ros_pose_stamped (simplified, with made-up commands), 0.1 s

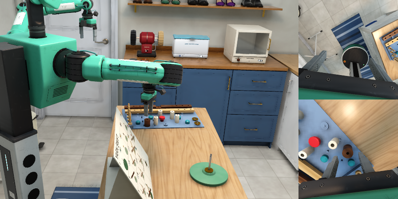R 499 -302 95, 0 -1 -100, -98 -21 1, 52. L 569 252 431, 0 0 -100, 0 -100 0, 110. Base. Camera -814 -1265 818, 75 55 -37, 60 -80 4
right_pose: {position: {x: 0.4992, y: -0.3018, z: 0.0951}, orientation: {x: 0.779, y: -0.627, z: 0.001, w: 0.005}}
right_gripper: {position: 0.0523}
left_pose: {position: {x: 0.5693, y: 0.2525, z: 0.4305}, orientation: {x: -1.000, y: -0.001, z: -0.002, w: 0.001}}
left_gripper: {position: 0.1100}
base: {forward: 0.0000, left: 0.0000, turn_left: 0.000}

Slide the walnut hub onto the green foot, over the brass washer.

right_pose: {position: {x: 0.5012, y: -0.2958, z: 0.0892}, orientation: {x: 0.779, y: -0.627, z: 0.001, w: 0.002}}
left_pose: {position: {x: 0.5686, y: 0.2514, z: 0.4311}, orientation: {x: -1.000, y: 0.000, z: -0.001, w: 0.001}}
